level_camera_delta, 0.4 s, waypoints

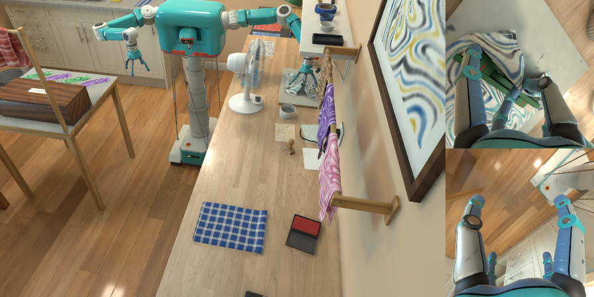R -534 987 1767, 0 100 0, 98 0 -22, 126, tips 0 -73 123, 72 0 123, 0 72 123, -72 0 123. L 482 1039 1649, -6 95 -31, -20 -31 -93, 0, tips 0 7 120, 77 0 122, 0 -5 119, -83 0 119. Base. Camera 2011, 0 69 73, 100 1 0

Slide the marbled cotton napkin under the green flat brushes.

R500499500500500500500i500500500m500500500r500500500 L504499517482500504500t500490494i500500500m500514491r498500498 B500500500
